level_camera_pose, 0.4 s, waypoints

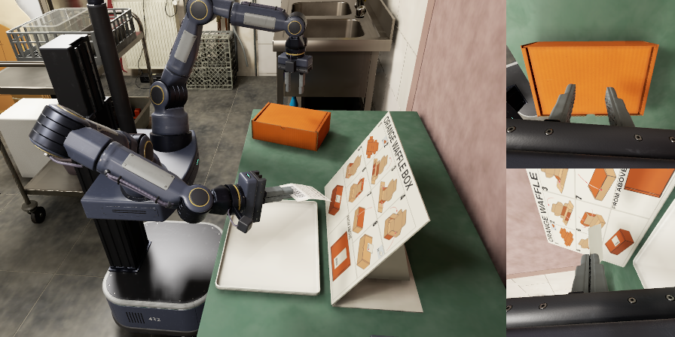R 56 578 722, 90 21 39, -16 98 -14, 0. L 125 573 1306, 1 100 -1, 87 -1 -50, 40. Base. Camera 744, -2 57 82, 100 4 0
R514644430590521539484598486000 L531643576501600499587499450040 B500500500

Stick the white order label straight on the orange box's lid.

R517645466580524555484597481000 L532643578500600500591500459040
